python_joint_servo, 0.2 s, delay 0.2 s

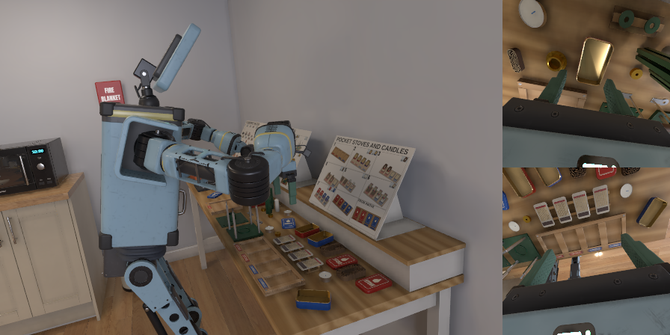R joints 80 57 -63 118 84 -103 58, 398 -281 1042, 0 -1 -100, 0 -100 1, 110. L joints 98 50 -112 89 88 -65 40, 481 335 878, -1 0 -100, 1 -100 0, 63. Torso joints 502. Base. Camera 2 -1222 1386, 29 93 -23, 94 -32 -10
right.servo_j([1.403, 0.997, -1.105, 2.060, 1.465, -1.802, 1.005])
right.gripper.move(0.110)
left.servo_j([1.705, 0.879, -1.961, 1.558, 1.540, -1.136, 0.698])
left.gripper.move(0.063)
torso.move(0.502)
base.move(0.000, 0.000, 0.000)

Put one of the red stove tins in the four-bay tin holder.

left.servo_j([1.684, 0.858, -1.956, 1.530, 1.541, -1.121, 0.690])
